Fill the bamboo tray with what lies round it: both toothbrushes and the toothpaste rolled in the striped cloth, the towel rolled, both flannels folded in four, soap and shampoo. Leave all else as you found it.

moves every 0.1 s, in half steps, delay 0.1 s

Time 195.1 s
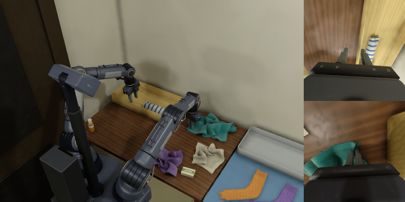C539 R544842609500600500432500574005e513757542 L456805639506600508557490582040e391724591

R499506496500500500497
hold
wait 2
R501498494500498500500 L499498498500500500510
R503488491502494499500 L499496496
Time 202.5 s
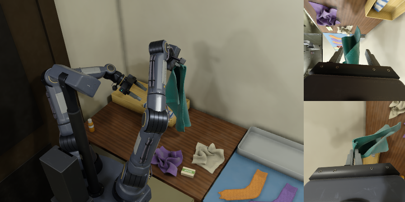C539 R523705578540571558460570441004e493706479 L475768601580556477537485592070e364715574

hold
hold
hold
hold
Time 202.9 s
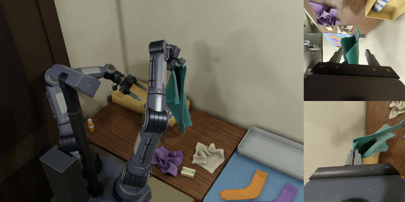C539 R523705578540571558460570441004e493706479 L475768601580556477537485592070e364715574

hold
hold
hold
hold
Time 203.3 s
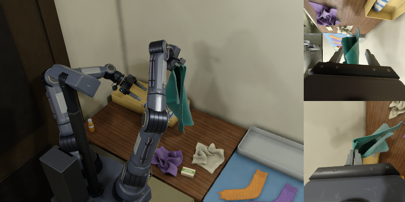C539 R523705578540571558460570441004e493706479 L475768601580556477537485592070e364715574

hold
hold
hold
hold
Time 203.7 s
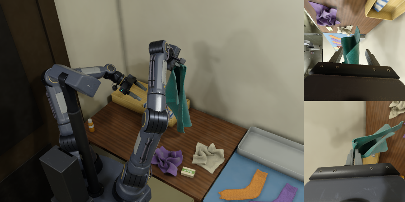C539 R523705578540571558460570441004e493706479 L475768601580556477537485592070e364715574

hold
hold
hold
hold
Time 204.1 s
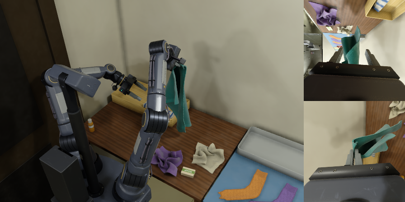C539 R523705578540571558460570441004e493706479 L475768601580556477537485592070e364715574

hold
hold
hold
hold
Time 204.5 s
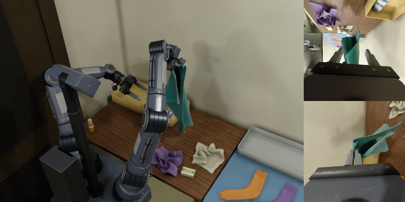C539 R523705578540571558460570441004e493706479 L475768601580556477537485592070e364715574

hold
hold
hold
hold
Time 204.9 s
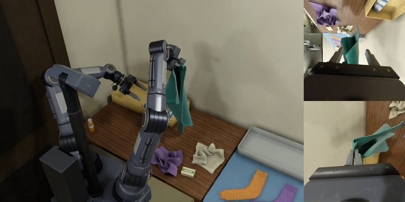C539 R523705578540571558460570441004e493706479 L475768601580556477537485592070e364715574

hold
hold
hold
hold
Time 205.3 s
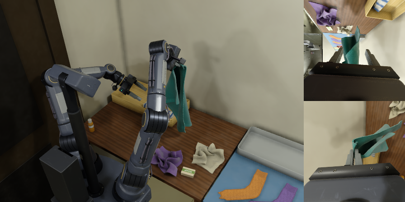C539 R523705578540571558460570441004e493706479 L475768601580556477537485592070e364715574

hold
hold
hold
hold
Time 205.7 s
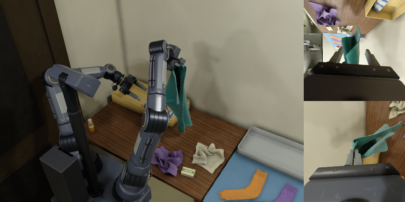C539 R523705578540571558460570441004e493706479 L475768601580556477537485592070e364715574

hold
hold
hold
hold
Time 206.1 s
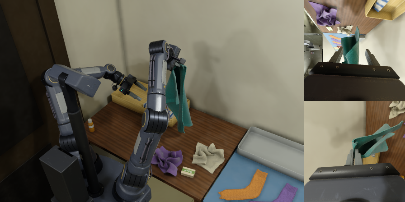C539 R523705578540571558460570441004e493706479 L475768601580556477537485592070e364715574

hold
hold
hold
hold
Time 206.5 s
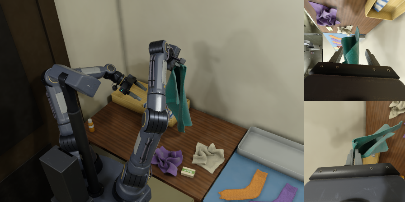C539 R523705578540571558460570441004e493706479 L475768601580556477537485592070e364715574

hold
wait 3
L498498494500498500500
L499496488501496497496
R498498497 L501492480499492496500
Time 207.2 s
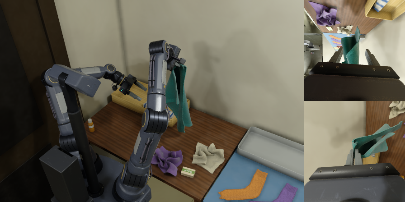C539 R523705578540571558460570441004e493706479 L475768601580556477537485592070e364715574

L502488472499490496493
L505486465499486496500
L506482459498482494494
L507480454497480492500
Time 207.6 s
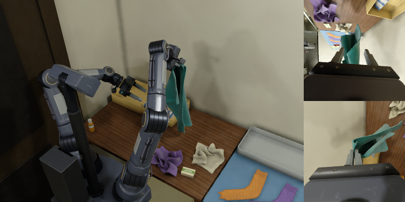C539 R523705578540571558460570441004e493706479 L476766596583553483529484594063e363712568

L507480451499480491496
L510480452499478491500
L512478450499478491496
L513478449497476492500
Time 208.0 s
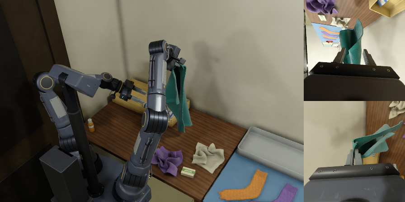C539 R523705578540571558459570441004e493706479 L478762587588548495514484598055e361708555

L513480452497476492496
L514480454499478491500
L516482460499478491500
L519482467497480492500
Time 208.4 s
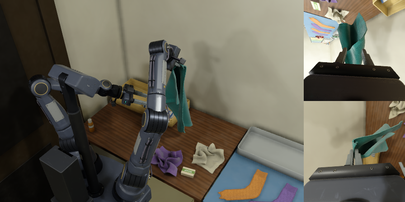C539 R523705578540571558459570441004e493706479 L481758577590543510496486599047e359707545

L522482472497480492496
L523482477499482491500
L526486477500484493500
L528486478498484494500
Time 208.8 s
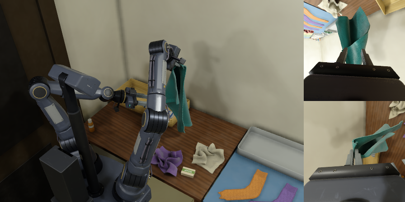C539 R523705578540571558459570441004e493706479 L485755572590538522481488597043e362705539

L532486480498482494497
L534486479497482492500
L534486479499482491500
L534486482500482493500
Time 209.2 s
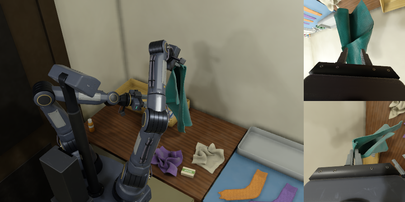C539 R523705578540571558459570441004e493706479 L492753568588534533468490594040e372704525

L534486482498480494500
L534486482497480492500
L532486483499482491497
L520492491
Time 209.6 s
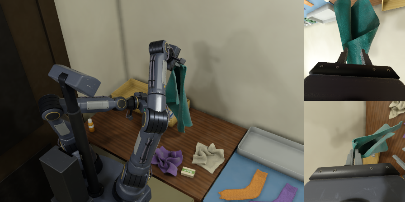C539 R523705578540571558459570441004e493706479 L500750564584530545455493589040e384708503

L505496497
L497498499500500500500
Le497498502
hold
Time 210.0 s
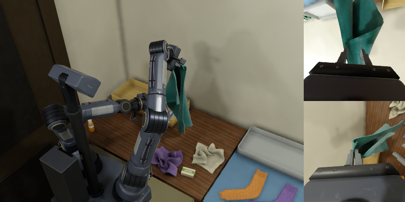C539 R523705578540571558459570442004e493706479 L502749563583529549451495587040e389712496

hold
hold
L497498499e497498507
Le497498507
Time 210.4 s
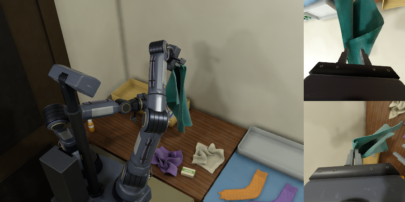C539 R523705578540571558459570442004e493706479 L502749563583529549451494587037e389712496

hold
hold
hold
hold
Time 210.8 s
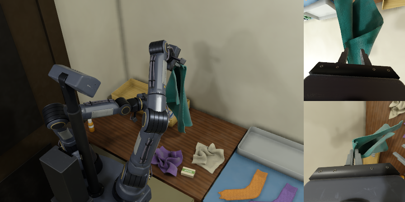C539 R523705578540571558459570442004e493706479 L502749563583529548451494587037e389711497

Le497496507
Le497496507
Le496496508
Le495496511
Le495494511
Le495494513
Le493492515
Le493492517
L503496498499496498500e499492516
L516492491499490496500e510496510
L523490491499486496500e516496509
L521486492500486493500e513492515
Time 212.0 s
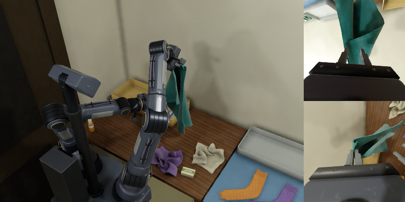C539 R523705578540571558459570441004e493706479 L503750563582530548451495587037e389711497

Le507490524
Le500484534
L510478498503494491500e497484538
L515482494502492492500e509490523
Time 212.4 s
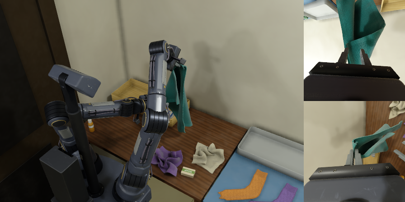C539 R523705578540571558459570442004e493706479 L505750562580530553446496584037e390710500

L519490492501490494500e519500506
L514494493e516498509
Le503492522
L499498498499498498497e498490526
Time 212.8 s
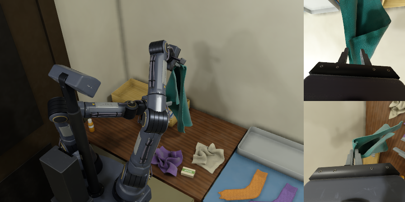C539 R523705578540571558459570442004e493706479 L509747561578526557441497581037e392708504

L507496495499494498500
L516492491499492496500
L519492492499492496500
L514494493501492497500
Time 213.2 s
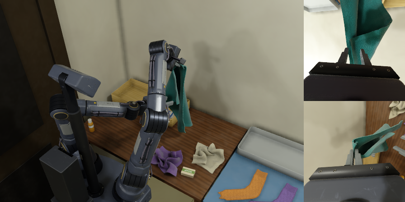C539 R523705578540571558459570441004e493706479 L511747560576525560439499579035e394708506

L507496495499494498500e514500503
L503498498e507498510
Le503498508
L499498498
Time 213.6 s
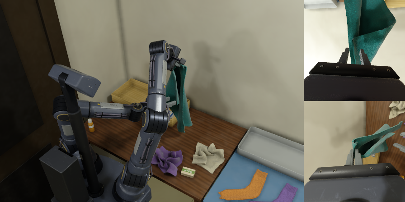C539 R523705578540571558459570442004e493706479 L514746559574524563435500576034e397708506

hold
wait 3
L496498501
hold
hold
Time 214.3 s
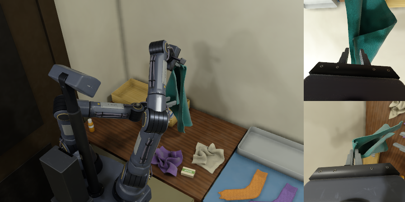C539 R523705578540571558459570442004e493706479 L514746559574524562436500576034e397708506

hold
L502500503
L508502509
L516506516e524502510
L524508520e531500520
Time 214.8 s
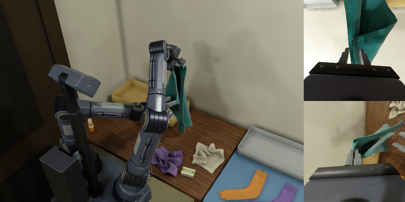C539 R523705578540571558459570442004e493706479 L515746560574524563436500576034e398708506

L527508525e536502517
L529508524e537506508
L521506517e529506507
L512502511e517502510
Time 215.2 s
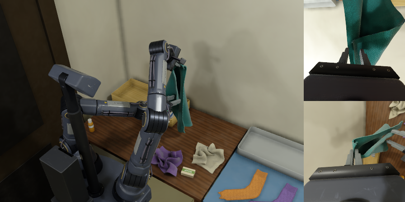C539 R523705578540571558459570441004e493706479 L521748565574524563435500576034e405709509

L503500505e508500509
Le502500503
hold
L496498498500500500466
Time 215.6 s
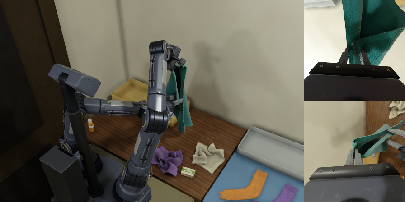C539 R523705578540571558459570442004e493706479 L523749567574524563436500576034e407709511

hold
hold
hold
hold
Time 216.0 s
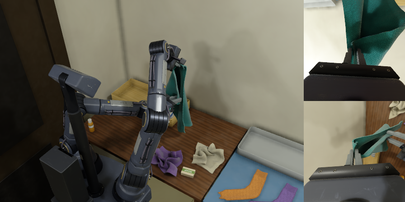C539 R523705578540571558459570442004e493706479 L523749566574525563436500576008e407709511

hold
hold
hold
hold
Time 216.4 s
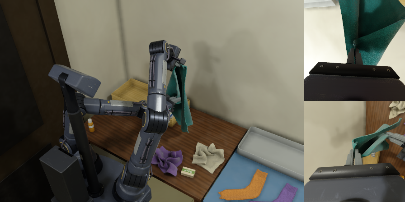C539 R523705578540571558459570441004e493706479 L523749566574525563436500576003e407709511

hold
hold
hold
hold
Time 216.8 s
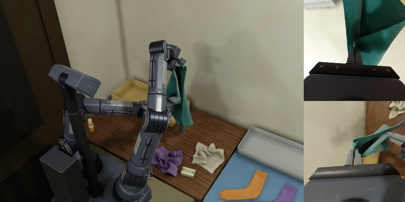C539 R523705578540571558459570442004e493706479 L523749566574525563436500576003e407709511

hold
hold
hold
hold
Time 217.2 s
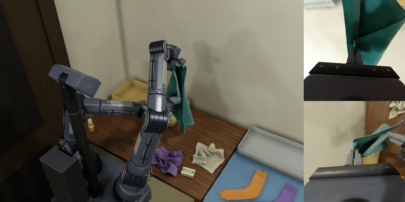C539 R523705578540571558459570442004e493706479 L523749566574525563436500576003e407709511

hold
hold
hold
hold
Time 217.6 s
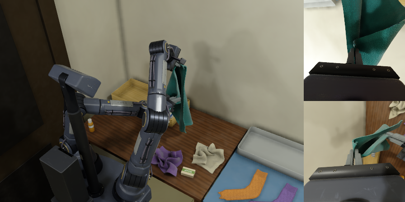C539 R523705578540571558459570442004e493706479 L523749566574525563436500576003e407709511

hold
hold
hold
hold
